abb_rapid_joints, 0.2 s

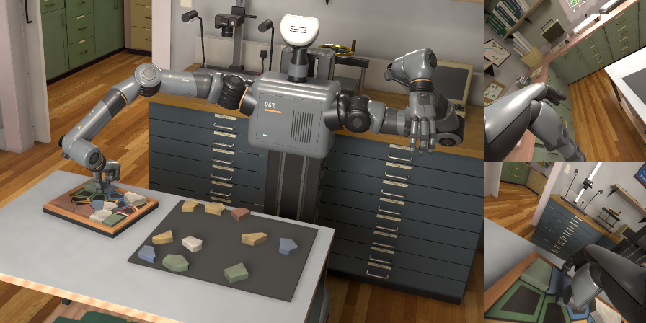R joints 78 86 -115 63 -68 104 -8, 376 -557 39, -14 -6 -99, -98 15 13, 19, tips 17 21 124, 25 68 125, 6 45 64, -13 42 57. L joints -14 84 64 134 91 -108 48, 370 401 384, 0 0 -100, -96 -29 0, 96, tips 17 13 122, 29 -106 123, 6 -107 125, -18 -107 121. Torso joints 605. Base. Camera 1947 373 990, -87 -25 -42, -30 95 6
T_ROB_R: MoveAbsJ [77.7,85.7,-114.9,62.7,-67.9,103.6,-8.2], vmax, fine, tool0;
T_ROB_R: g_MoveTo 19.0;
T_ROB_R: Set_thumb [16.7,20.9,123.8];
T_ROB_R: Set_index [25.4,68.1,125.0];
T_ROB_R: Set_middle [5.6,44.8,63.9];
T_ROB_R: Set_ring [-13.5,42.1,56.9];
T_ROB_L: MoveAbsJ [-13.7,83.8,64.0,133.8,91.3,-107.8,48.4], vmax, fine, tool0;
T_ROB_L: g_MoveTo 96.0;
T_ROB_L: Set_thumb [16.9,12.7,122.0];
T_ROB_L: Set_index [29.1,-106.0,123.5];
T_ROB_L: Set_middle [5.6,-106.9,124.6];
T_ROB_L: Set_ring [-18.0,-107.0,121.0];
Set_torso [605.3];
Set_base [0.0,0.0,0.0];

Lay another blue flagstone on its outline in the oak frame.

T_ROB_R: MoveAbsJ [77.6,85.7,-114.9,62.7,-67.9,103.5,-8.2], vmax, fine, tool0;
T_ROB_R: g_MoveTo 3.9;
T_ROB_R: Set_thumb [17.7,24.9,122.8];
T_ROB_R: Set_index [24.4,64.0,124.0];
T_ROB_R: Set_middle [5.6,44.3,64.3];
T_ROB_R: Set_ring [-13.3,42.0,57.2];
